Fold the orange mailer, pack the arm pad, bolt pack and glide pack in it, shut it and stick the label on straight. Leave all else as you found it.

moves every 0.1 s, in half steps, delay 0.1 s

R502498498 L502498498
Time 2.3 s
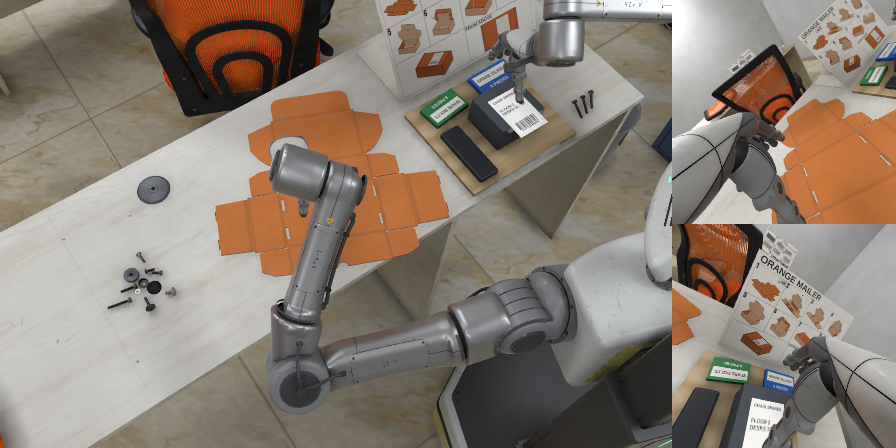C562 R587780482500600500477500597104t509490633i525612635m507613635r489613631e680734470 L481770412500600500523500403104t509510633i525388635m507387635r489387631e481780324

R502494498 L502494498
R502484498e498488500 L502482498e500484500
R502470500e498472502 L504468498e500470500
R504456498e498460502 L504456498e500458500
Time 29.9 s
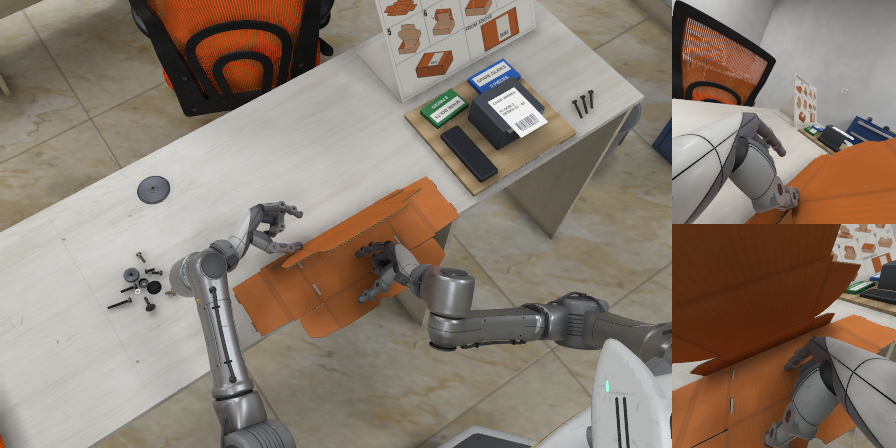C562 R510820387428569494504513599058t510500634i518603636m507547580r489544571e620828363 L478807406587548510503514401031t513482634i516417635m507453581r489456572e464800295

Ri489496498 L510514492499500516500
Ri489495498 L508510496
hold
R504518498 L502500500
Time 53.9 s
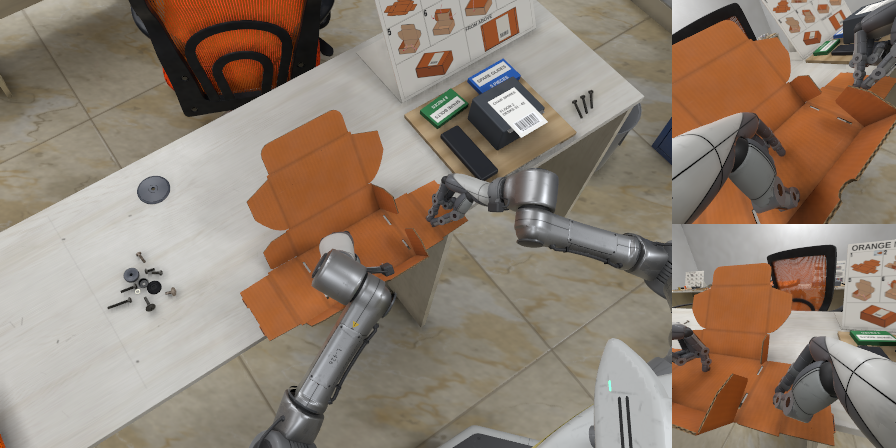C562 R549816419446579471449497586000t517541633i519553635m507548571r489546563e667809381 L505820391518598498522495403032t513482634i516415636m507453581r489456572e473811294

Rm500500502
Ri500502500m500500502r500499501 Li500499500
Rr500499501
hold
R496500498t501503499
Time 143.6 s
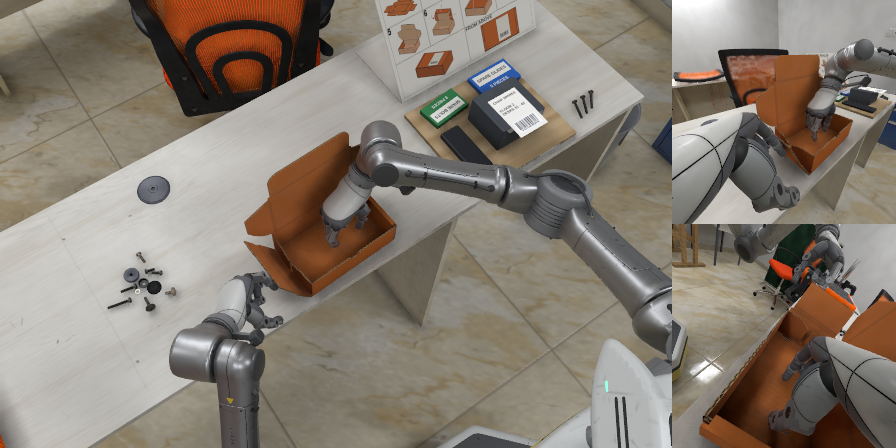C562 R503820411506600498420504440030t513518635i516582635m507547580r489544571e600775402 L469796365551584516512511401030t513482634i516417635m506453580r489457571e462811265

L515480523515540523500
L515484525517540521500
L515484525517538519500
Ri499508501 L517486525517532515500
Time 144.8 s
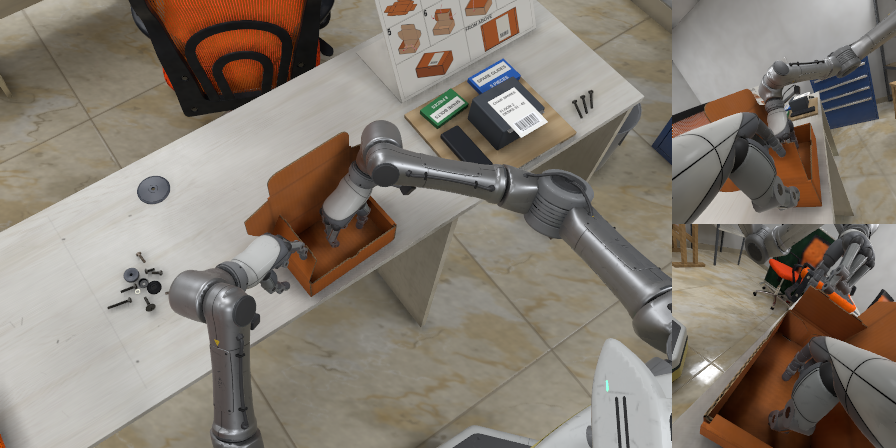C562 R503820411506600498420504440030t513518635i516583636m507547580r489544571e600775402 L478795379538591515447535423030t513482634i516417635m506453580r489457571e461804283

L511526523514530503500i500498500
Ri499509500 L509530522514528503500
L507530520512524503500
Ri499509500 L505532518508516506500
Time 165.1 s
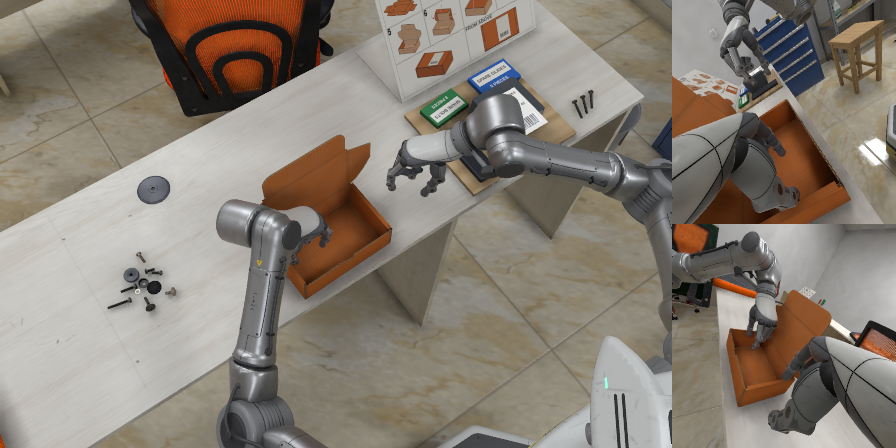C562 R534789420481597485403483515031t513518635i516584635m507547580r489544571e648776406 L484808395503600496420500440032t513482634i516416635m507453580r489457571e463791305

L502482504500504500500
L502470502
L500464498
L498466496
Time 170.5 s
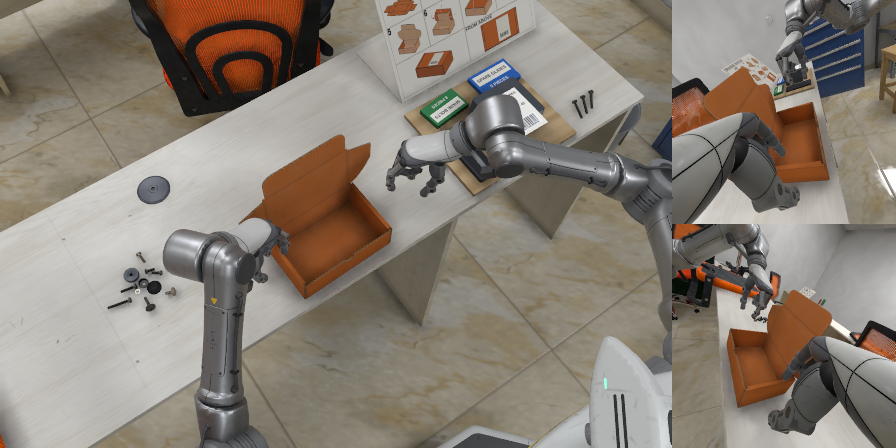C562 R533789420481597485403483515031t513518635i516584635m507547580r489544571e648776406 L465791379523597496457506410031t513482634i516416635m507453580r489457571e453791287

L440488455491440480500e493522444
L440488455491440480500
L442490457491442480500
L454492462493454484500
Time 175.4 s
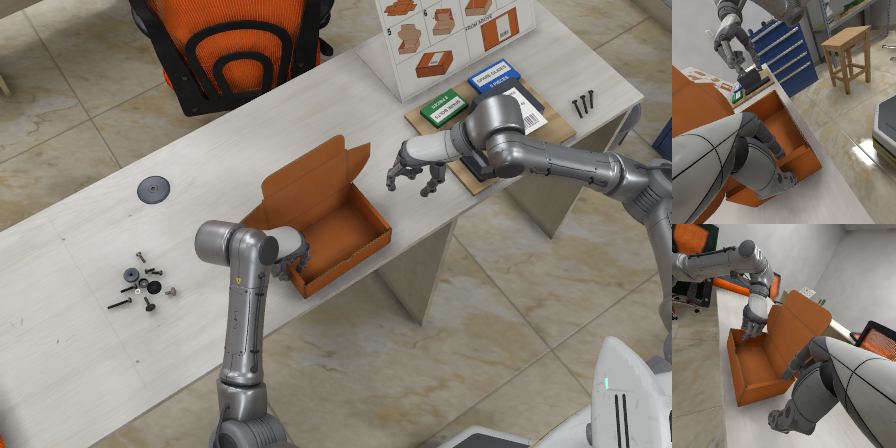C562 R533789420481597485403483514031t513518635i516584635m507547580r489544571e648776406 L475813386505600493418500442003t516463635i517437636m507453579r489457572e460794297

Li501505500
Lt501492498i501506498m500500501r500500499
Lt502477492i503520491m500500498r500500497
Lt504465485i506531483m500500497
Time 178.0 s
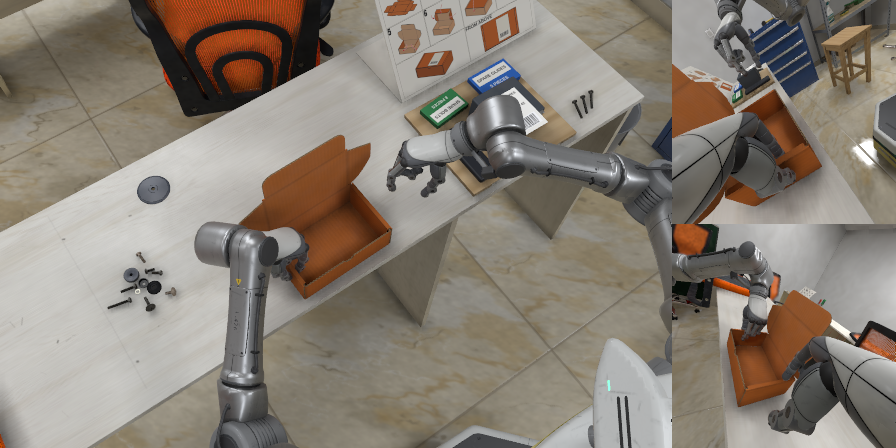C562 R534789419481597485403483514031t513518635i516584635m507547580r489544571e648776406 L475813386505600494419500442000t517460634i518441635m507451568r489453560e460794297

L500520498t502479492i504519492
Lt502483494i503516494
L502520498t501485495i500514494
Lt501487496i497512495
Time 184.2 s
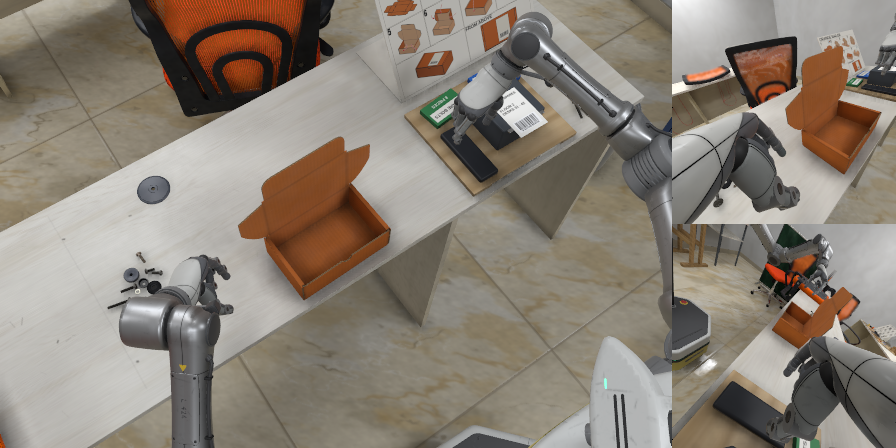C562 R570796459500600500416499445044t512509634i516592635m507547580r489544571e645761411 L447789366542590507518500402031t513482634i516417636m507453580r489456571e447790265

hold
R502516498
R502536500
R504558500
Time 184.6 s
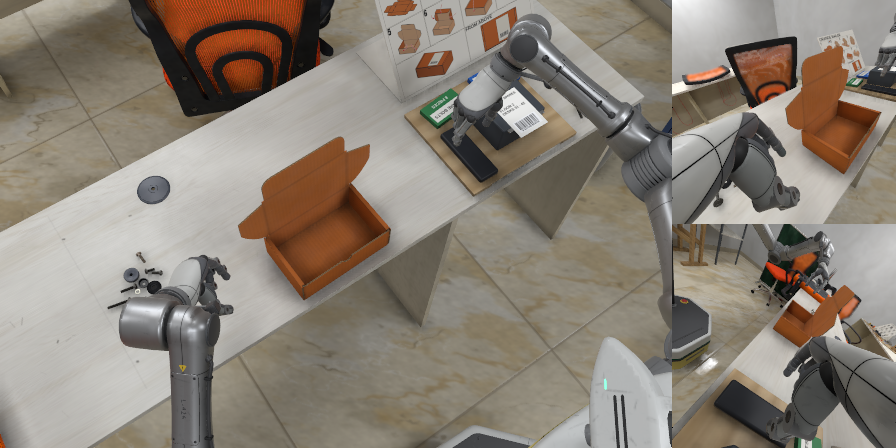C562 R570800459500600500416500446044t512509634i516592635m507547580r489544571e644763411 L447789366542590507518500402031t513482634i516417636m507453580r489456571e447790265

R502572498
R502572498e492528494
R502558500 Le504504510
R504538498
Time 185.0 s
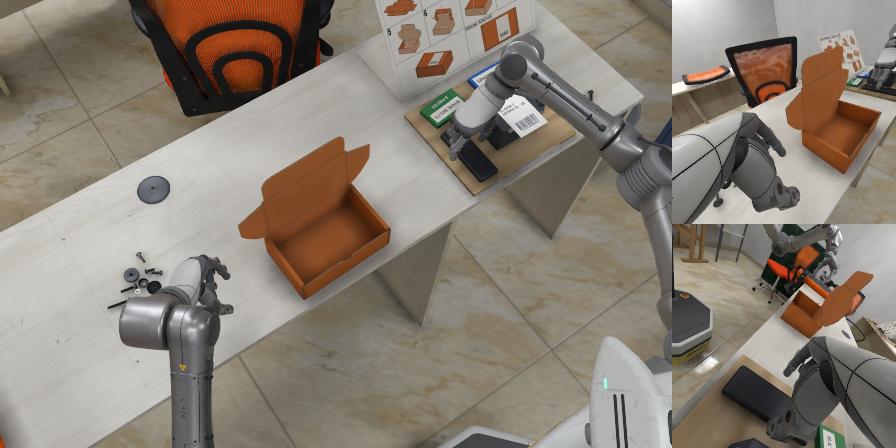C562 R570815459500600500416500446044t512509634i516592635m507547580r489544571e644769409 L447789366542590507518500402031t513482634i516417636m507453580r489456571e448791265

R502522496
R500508498
hold
hold
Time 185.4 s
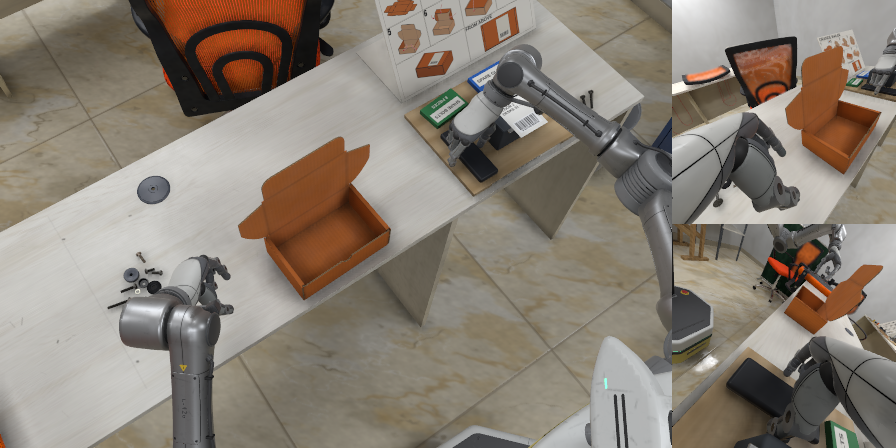C562 R570818459500600500416500446044t512509634i516592635m507547580r489544571e644771409 L447789366542590507518500402031t513482634i516417636m507453580r489456571e448791265

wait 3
R502498498
hold
hold
Rt501504500i500496500
R502498498t501506500i500494500
hold
Rt500499500i500495500
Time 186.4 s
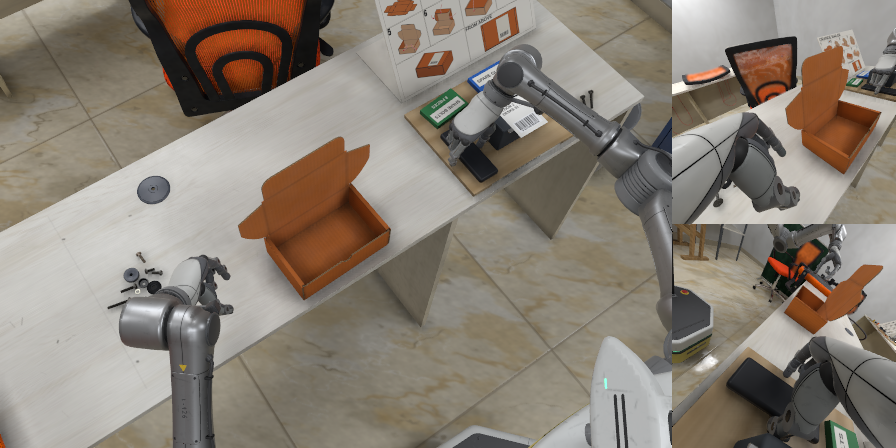C562 R571818459500600500416500446038t512513634i516587635m507547580r489544571e644771409 L447789366542590507518500402031t513482634i516417636m507453580r489456571e448791265

Ri500495500
Ri500495500
Ri500495500
Ri500495500
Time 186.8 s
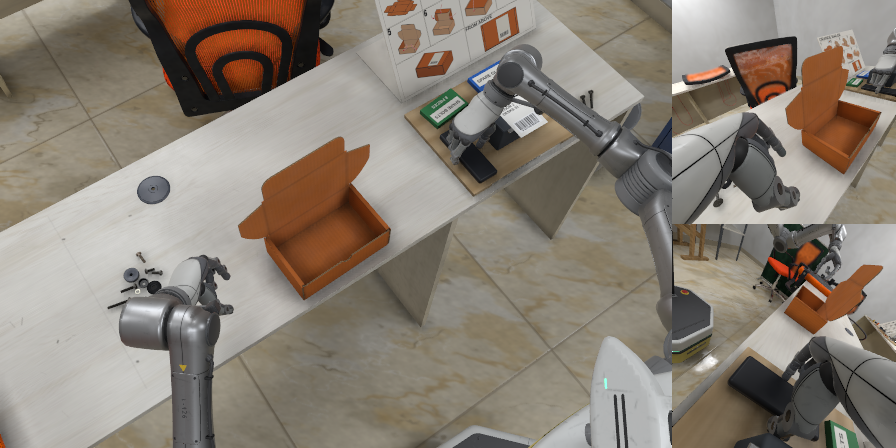C562 R571818459500600500416500446037t512511634i516581635m507547580r489544571e644771409 L447789366542590507518500402031t513482634i516417636m507453580r489456571e448791265

Ri500499500
Rt500505500i500497499
Rt501511499i501491498m500500497r500500497
Rt501518498i502484497
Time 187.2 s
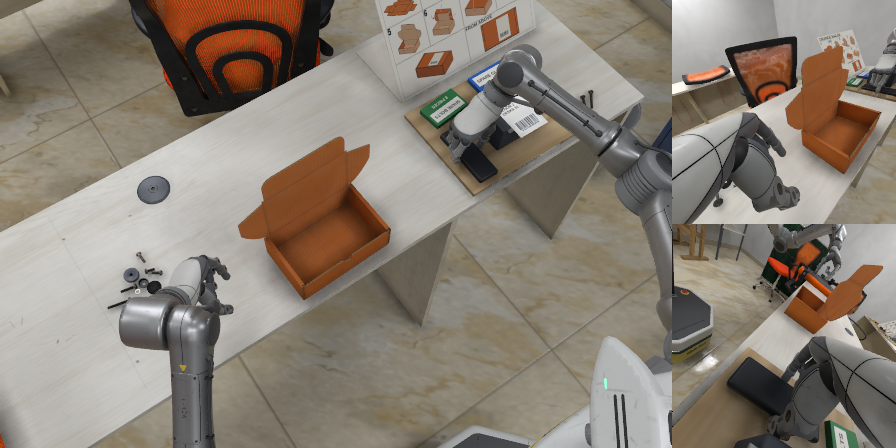C562 R571818459500600500416500446033t513513634i516578635m507547579r489544570e644771409 L447789366542590507518500402031t513482634i516417636m507453580r489456571e448791265

Rt501517498i502484497m500500496r500500497
Rt501518498i502483496m500500497r500500497
R502492498t501518498m500500497r500500497
R502484498t501518498m500500497r500500497
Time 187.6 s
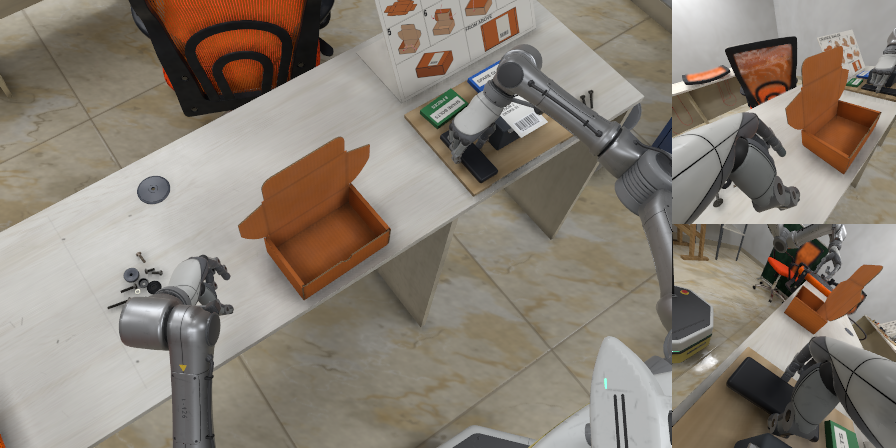C562 R571818459500600500416500446031t513514634i517577635m507547575r489544566e644770409 L447789366542590507518500402031t513482634i516417636m507453580r489456571e448791265

R496470494t501518498m500500497r500501497
R487454489500504500500t501518498m500500497r500501497
R471442475500508502500t501518498m500500497r500501497
R448438460500512502500t501518498m500500497
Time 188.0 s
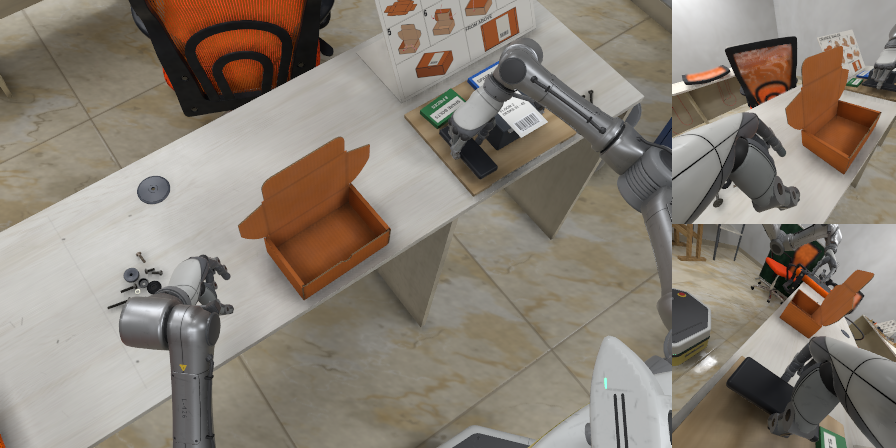C562 R567809457500600500415500448031t513514634i517577635m507547571r489545562e645768409 L447789366542590507518500402031t513482634i516417636m507453580r489456571e448791265

R433442447500520502500t501518498m500501497r500501498
R429448437500528502500t501518498
R437460433500538504500t501518498m500501499r500501499
R449474434502548506500t501518498
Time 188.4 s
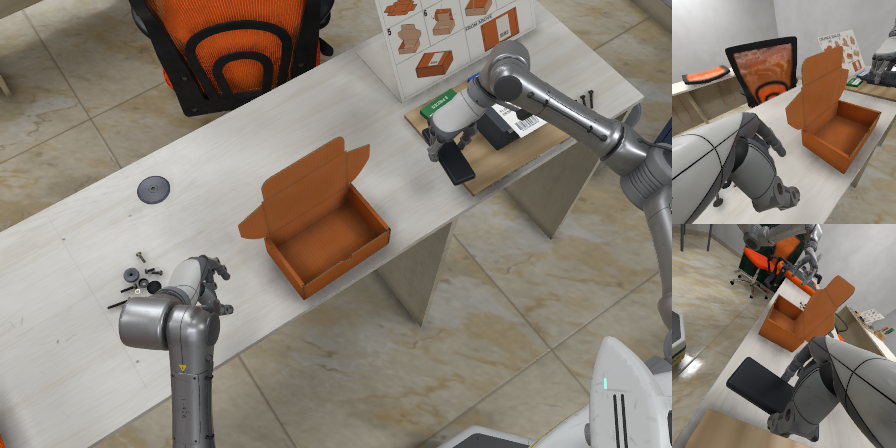C562 R552798444499600501406499467032t513515634i517577635m507548568r489546560e647768409 L447789366542590507518500402031t513482634i516417636m507453580r489456571e448791265

R459484432502554508500t501518498
R463488432500558508500t501518498
R465490432500558508500t501518498
R465492432500558508500t501518498
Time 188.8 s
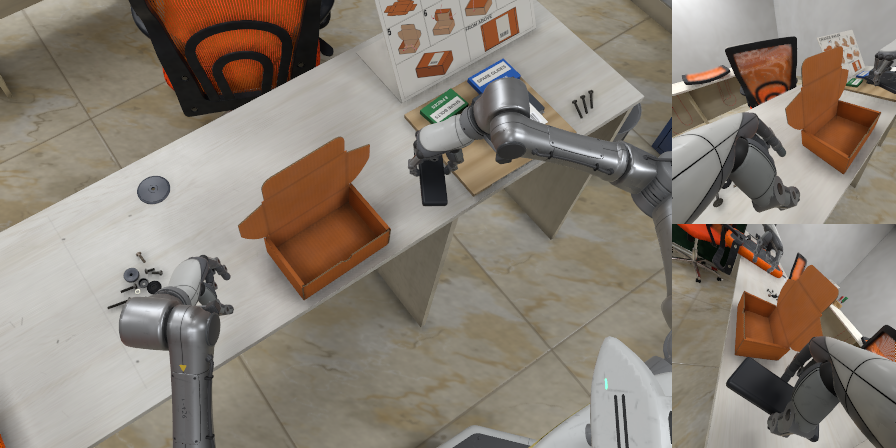C562 R543795430496600504401495509032t513515634i517577635m507548568r489546560e652773407 L447789366542590507518500402031t513482634i516417636m507453580r489456571e448791265

R463492432500560508500t501518497
R461490434502560508500t501518497
R453492436502554508500t501518498
R435494439500550506500t501518498
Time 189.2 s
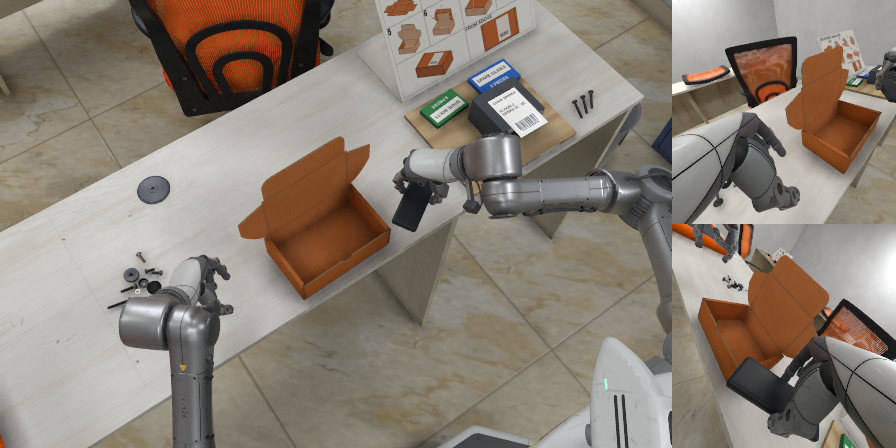C562 R534793416492599507414489550032t513515634i517577635m507548568r489546560e642781405 L447789366542590507518500402031t513482634i516417636m507453580r489456571e448791265

R415498446500542504500t501518498
R398502451502534502500t501518498
R388504453502530500500t501518498
R390504455502528500500t501518498e362492471
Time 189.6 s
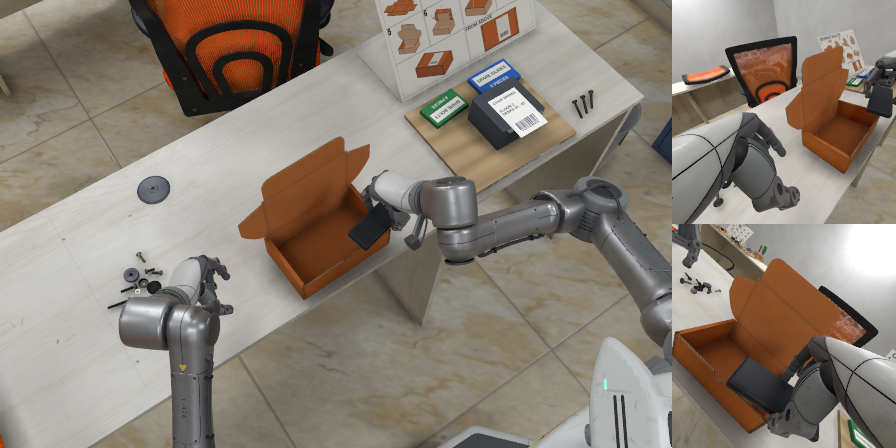C562 R513794405491599510432487572032t513515634i517577635m507548568r489546560e613784402 L447789366542590507518500402031t513482634i516417636m507453580r489456571e448791265

R408502462502522502500t501518498e388488469
R437500475502516502500t501518498e425492474
R465500486500510502500t501518498e455496482
R488500495t501518498
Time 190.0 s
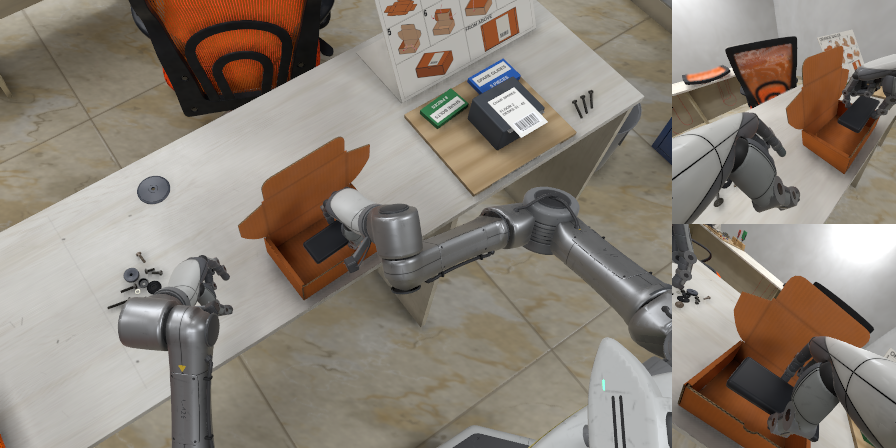C562 R497794399492599511442486580032t513514634i517577635m507548568r489546560e595783396 L447789366542590507518500402031t513482634i516417636m507453580r489456571e448791265

Rt501518498
Rt501518497
Rt501518497
Rt501518498i501484497
Rt501518498
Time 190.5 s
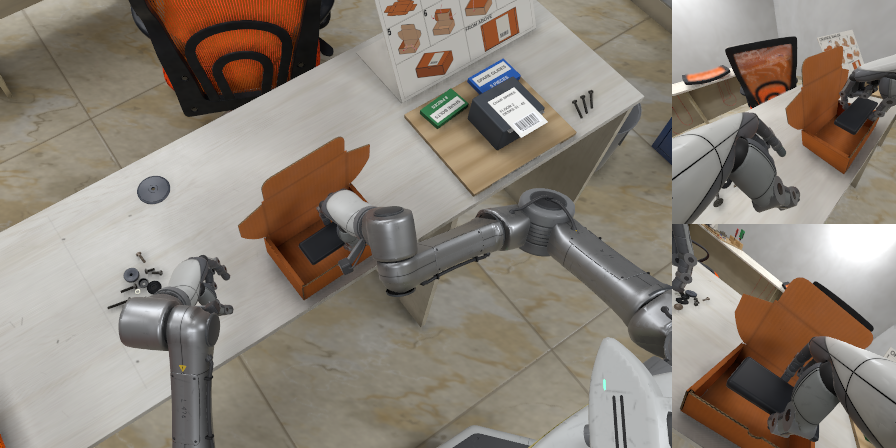C562 R497794399492599511442486580032t513515634i517577635m507548568r489546560e595783396 L447789366542590508518500402031t513482634i516417636m507453580r489456571e448791265

R504500502t501518498
Rt501517498i502483496
Rt501517498
Rt501517498
Rt501517498
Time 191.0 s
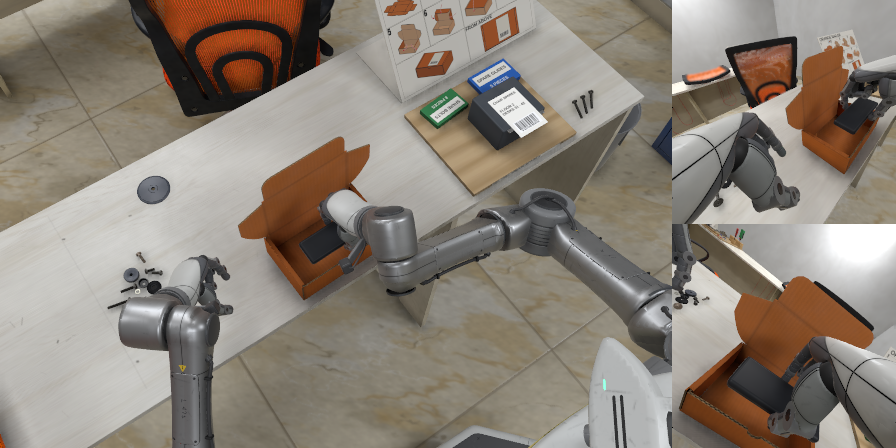C562 R497795399492599511442486580032t513515634i516577635m507548568r489546560e595783396 L447789366542590508518500402031t513482634i516417636m507453580r489456571e448791265

R502498500t501518497
R500508502498500498500t501518497
R496522506496500496500t500518498
R495538512494500494500t500517498
R493550514492500494500t500517498
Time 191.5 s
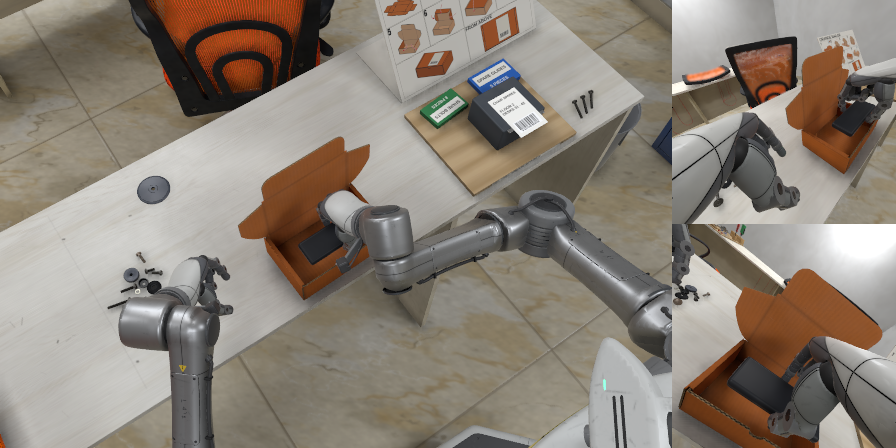C562 R496800401495600508442490581032t513515634i516577635m507548568r489546560e595784395 L447789366542590508518500402031t513482634i516417636m507453580r489456571e448791265

R491554516490500494500t500518497
R491552516490500494500t500518497
R493546512492500496500t500518497
R494540510496500498500t500517498e498506496
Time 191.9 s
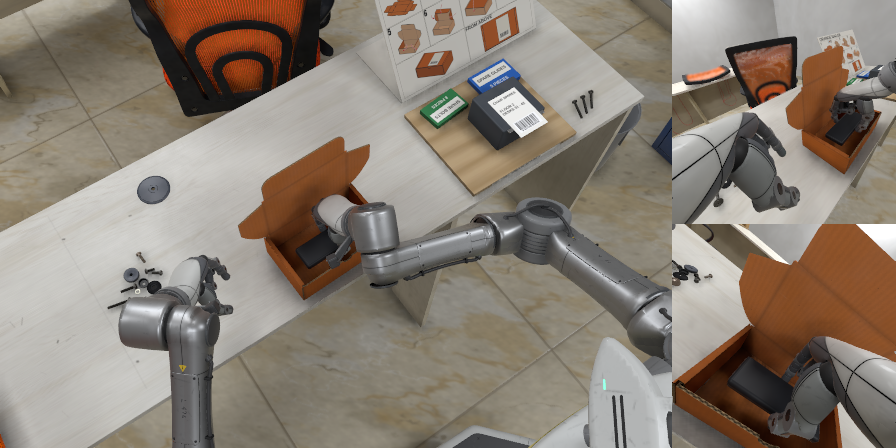C562 R494812404499600501442499581032t513515634i516577635m507548568r489546560e594788393 L447789366542590508518500402031t513482634i516417636m507453580r489456571e448791265

R496532508t500517498
R500526504500500500500t500517498
R500520502t500518498
R500514502t500518498
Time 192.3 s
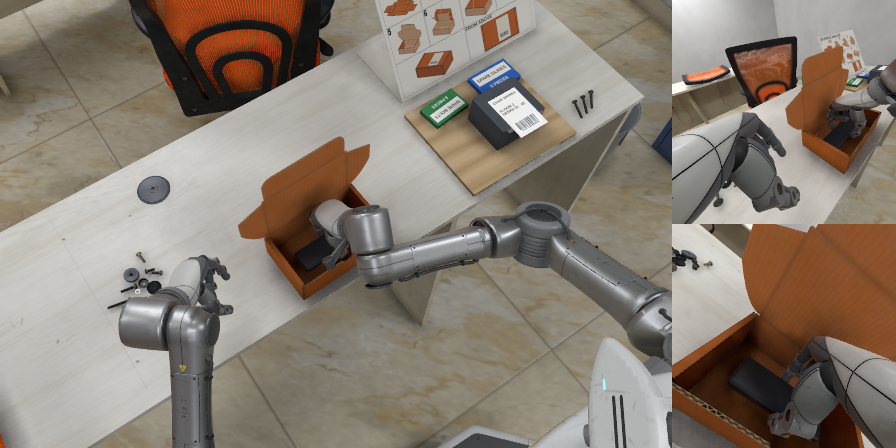C562 R493818405500600500442500581032t513515634i516577635m507548568r489546560e594789392 L447789366542590508518500402031t513482634i516417636m507453580r489456571e448791265

Rt500518498
Rt500518497
Rt500518497
Rt500518497
Rt499513498i502487497
Rt500504500i501496500
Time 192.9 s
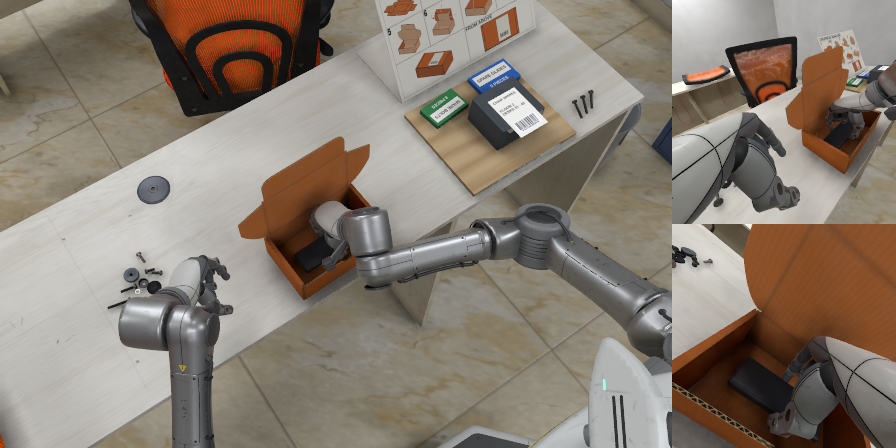C562 R493819406500600500442500581032t513515634i516577635m507548568r489546560e595790392 L447789366542590508518500402031t513482634i516417636m507453580r489456571e448791265

Rt500500501i500501500
R502496500t500499500
R502494500i500501500
hold
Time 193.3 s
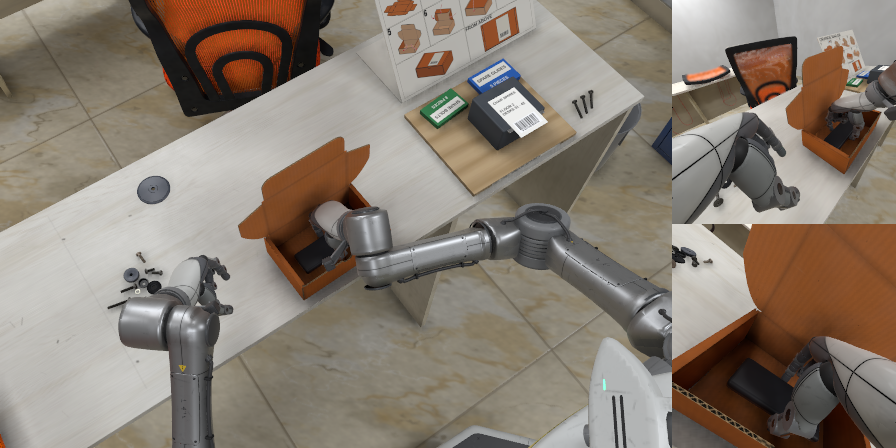C562 R493819406500600500442500581035t512513634i516579635m507548568r489546560e595789392 L447789366542590508518500402031t513482634i516417636m507453580r489456571e448791265

R502490498t500498500i500503500
R506474494t499494500i500508500m500499504r500499503
R508456492t499492500i500512500m500499506r500499506
R511440487504500502500t499491500i500513500m500500506r500499506
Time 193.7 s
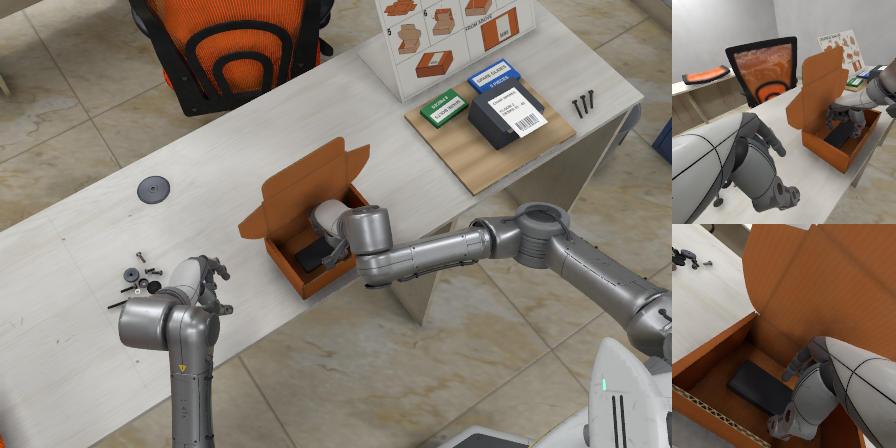C562 R493816405500600500442500581041t512509634i516585636m507548570r489546562e594788393 L447789366542590508518500402031t513482634i516417636m507453580r489456571e448791265

R513434483506500504500t499495500m500500507r500499506
R515432481508500508500t500499500m500500506r500499505
R515434481510500508500t500502500r500499504e503480512
R515440481512500507500t500503500m499500502e501478512
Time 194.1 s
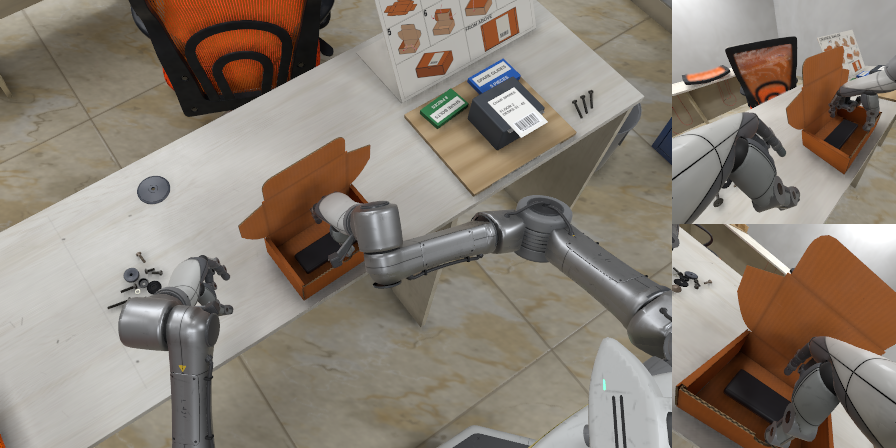C562 R495802402495600505442493581052t511503634i516596636m507547579r489544570e595784395 L447789366542590508518500402031t513482634i516417636m507453580r489456571e448791265

R515450485510500506500
R528470497506500504500
R547486512504500502500
R577494526504498504500
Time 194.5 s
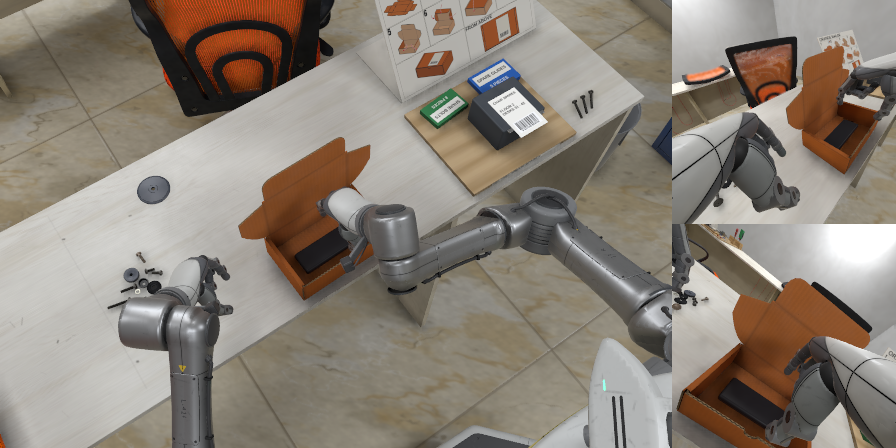C562 R500793400491599512442485580050t511505634i516596636m506547580r489544571e599783398 L447789366542590508518500402031t513482634i516417636m507453580r489456571e448791265

R604492535506498504500e601514527
R618490544506498504500e619508526
R617490550504498504500e623506518
R599492569e613498513
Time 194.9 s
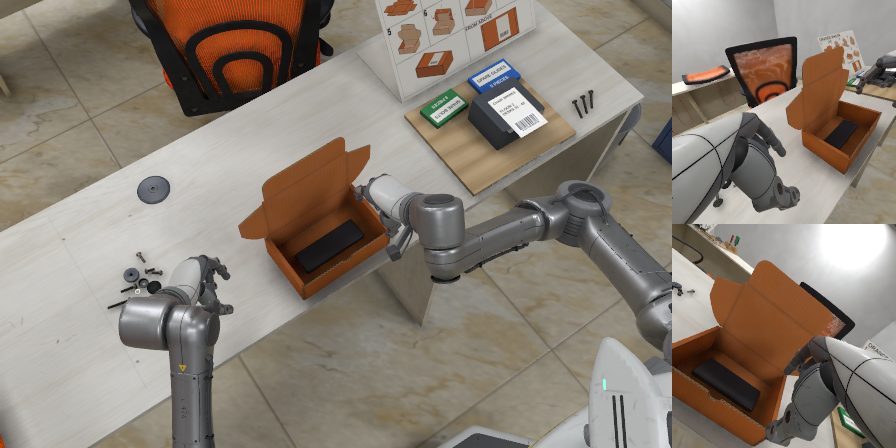C562 R522791409488598517442479579050t511505634i516596636m506547580r489544571e624786403 L447789366542590508518500402031t513482634i516417636m507453580r489456571e448791265

R578494588500500498500e593484512
R553496610496500494500
R534498625492498492500
R526498633490498492500
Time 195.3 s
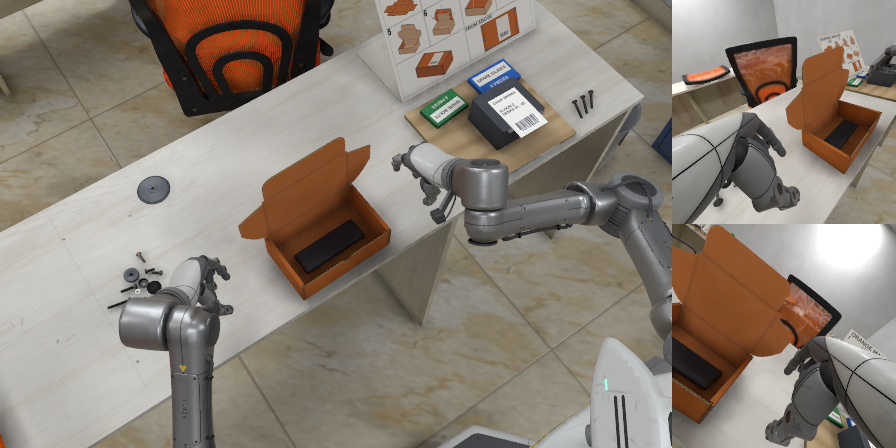C562 R536790430490598515441482578050t511505634i516596636m506547580r489544571e639780406 L447789366542590508518500402031t513482634i516417636m507453580r489456571e448791265

R524496633492500494500
R524496633492500494500
R524498633492498494500
R530500629494498494500
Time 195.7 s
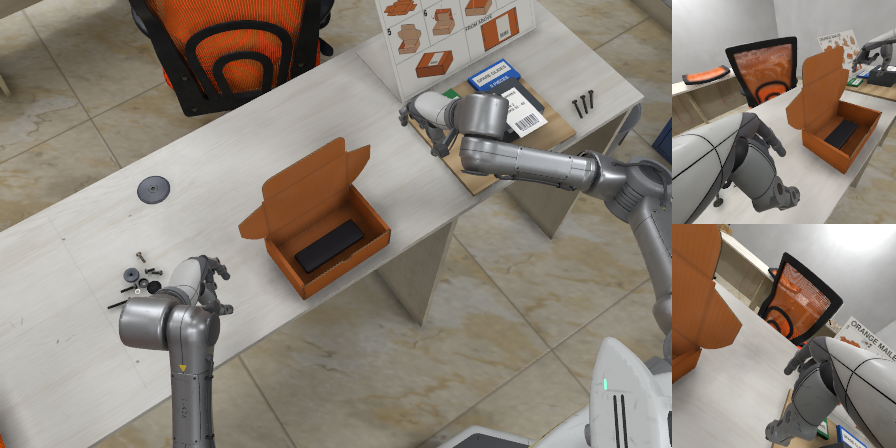C562 R542791459496600506439493579050t511505634i516596636m506547580r489544571e638772409 L447789366542590508518500402031t513482634i516417636m507453580r489456571e448791265

R540504620494500496500
R557512601496500496500
R568518583498500498500
R561520557500500498500e510488502
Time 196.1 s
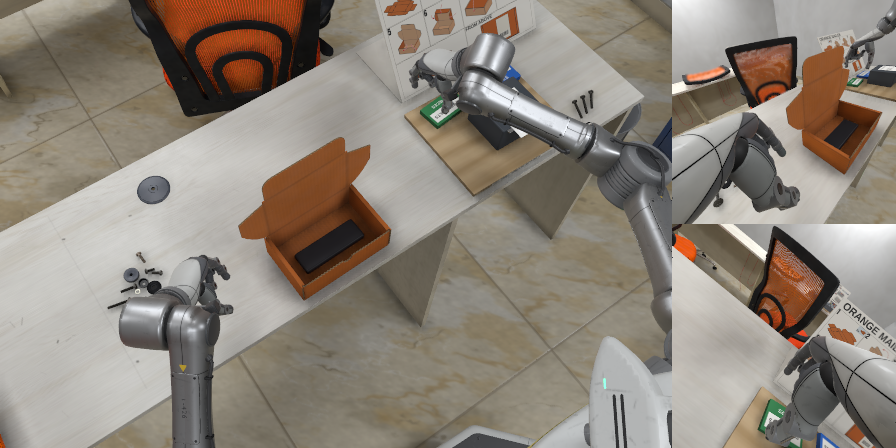C562 R552793483499600500438500578050t511505634i516596636m506547580r489544571e636765411 L447789366542590508518500402031t513482634i516417636m507453580r489456571e448791265

R544516534
R523506515
hold
hold
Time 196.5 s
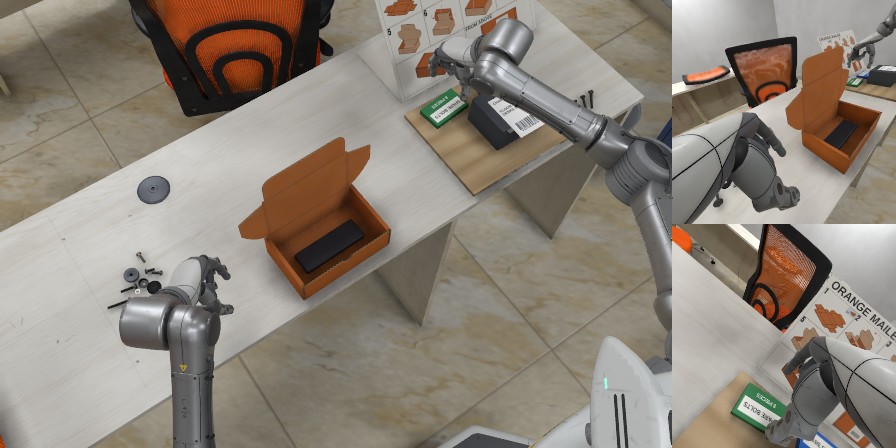C562 R559796490500600500438500578050t511505634i516596636m506547580r489544571e638764411 L447789366542590507518500402031t513482634i516417636m507453580r489456571e448791265

R500498498500500500500
hold
hold
hold
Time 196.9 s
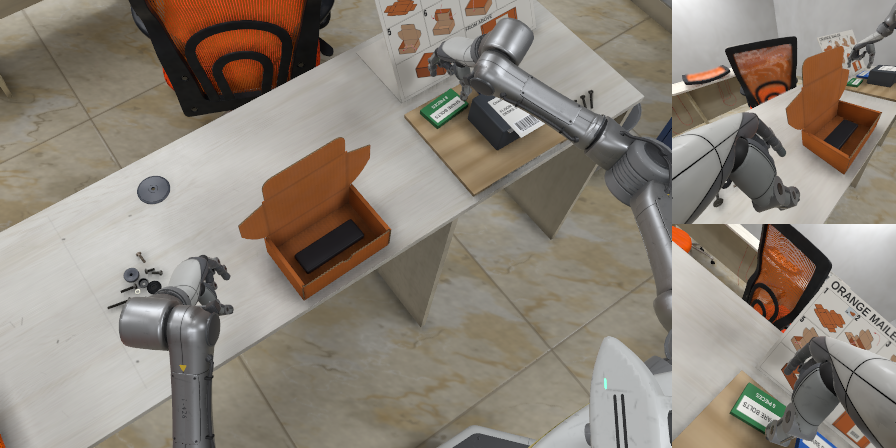C562 R559796490500600500438500578050t511505634i516596636m506547580r489544571e638764411 L447789366542590507518500402031t513482634i516417636m507453580r489456571e448791265

hold
R502498496
R500498496
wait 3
R502514498
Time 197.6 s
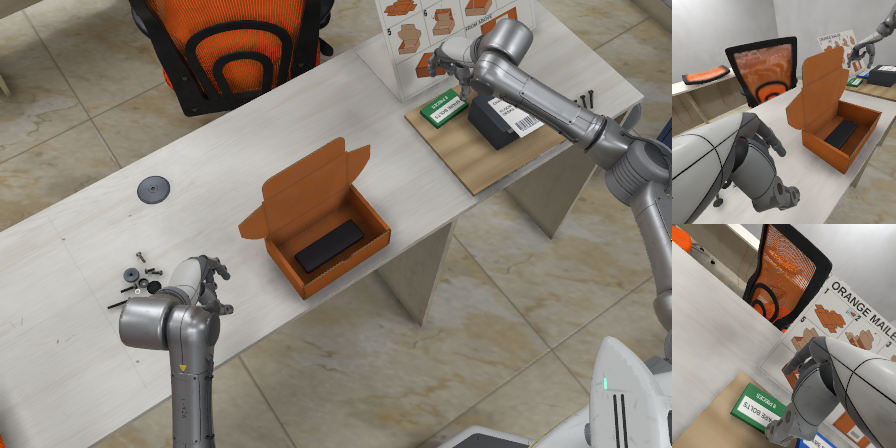C562 R559796490500600500438500578050t511505634i516596636m506547580r489544571e638764411 L447789366542590507518500402031t513482634i516417636m507453580r489456571e448791265

R502534498
R500558500500498500500
R500572500
R502570500
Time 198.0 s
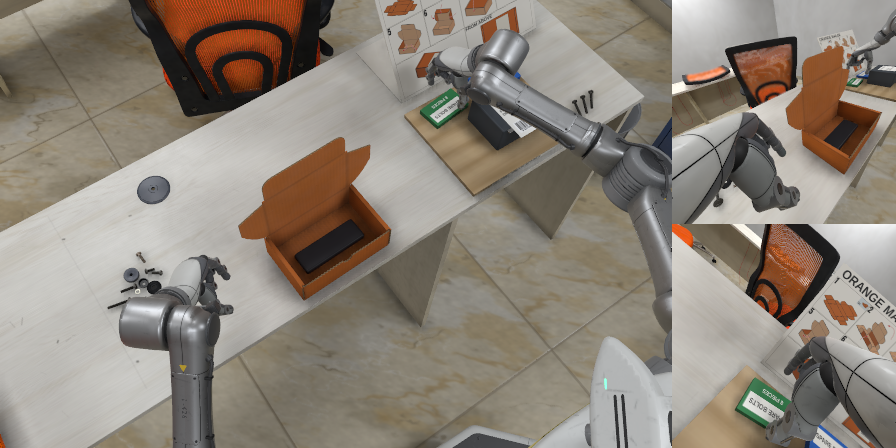C562 R559807490500600500437500578050t511505634i516596636m506547580r489544571e637770409 L447789366542590507518500402031t513482634i516417636m507453580r489456571e448791265

R502560498
R502540496
R502524498
hold
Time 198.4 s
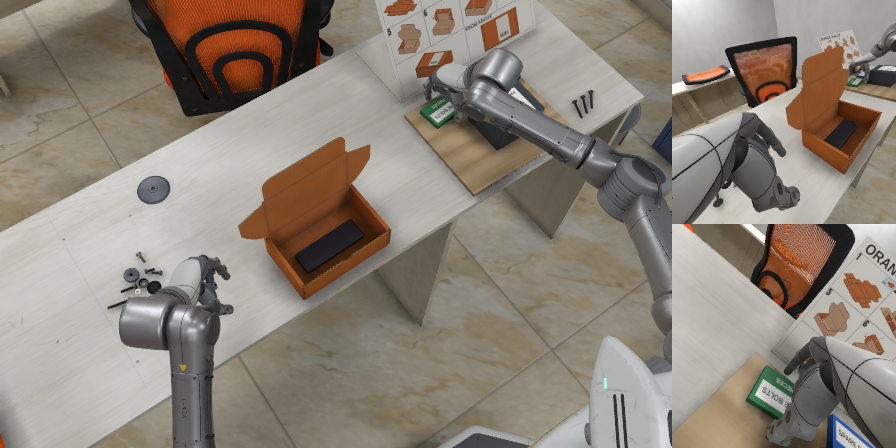C562 R559817490500600500437500578050t511505634i516596636m506547580r489544571e637775408 L447789366542590507518500402031t513482634i516417636m507453580r489456571e448791265

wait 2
R502498498
Rt500501500i500499500
Rt501504500i500496500
hold
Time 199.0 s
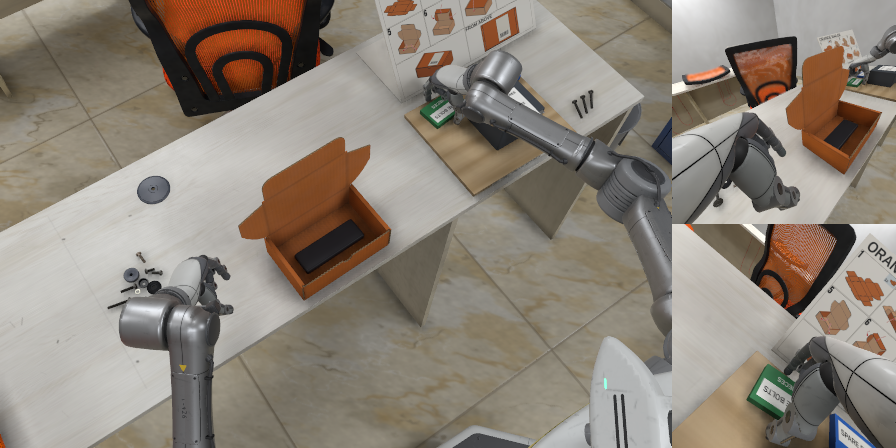C562 R559818490500600500437500578048t511507634i516594636m506547580r489544571e637775408 L447789366542590507518500402031t513482634i516417636m507453580r489456571e448791265

Rt501504500i500496500
Rt501504500i500496500
Ri500496500
Rt501503500i500496500
